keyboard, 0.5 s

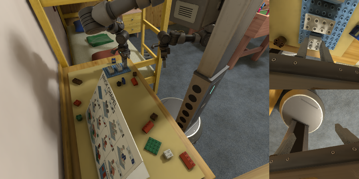R 234 644 930, 18 98 0, 14 -3 99, 110. L -83 609 856, 0 100 0, -43 0 90, 30. Base. Camera 665, -1 72 69, 100 1 0

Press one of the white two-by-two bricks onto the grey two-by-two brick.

L> a1 f12 x30
